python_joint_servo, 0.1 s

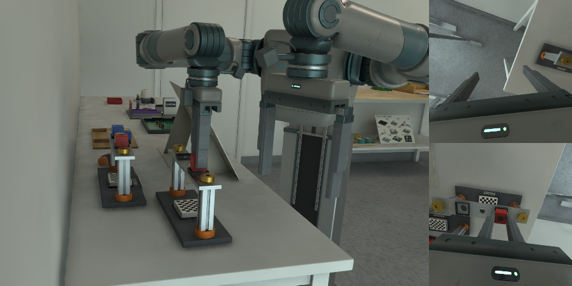R joints 92 8 -84 75 -90 96 -77, 669 24 165, 0 0 -100, 60 80 0, 31. L joints 96 29 -84 57 -91 100 14, 773 301 212, 0 0 -100, -23 -97 0, 128. Torso joints 680. Base. Camera 1401 563 427, -80 -55 -24, -57 82 5
right.servo_j([1.600, 0.146, -1.471, 1.303, -1.577, 1.678, -1.341])
right.gripper.move(0.031)
left.servo_j([1.670, 0.514, -1.465, 0.987, -1.591, 1.746, 0.244])
left.gripper.move(0.128)
torso.move(0.680)
base.move(0.000, 0.000, 0.000)

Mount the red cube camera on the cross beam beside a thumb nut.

right.servo_j([1.591, 0.146, -1.476, 1.303, -1.584, 1.669, -1.342])
right.gripper.move(0.021)
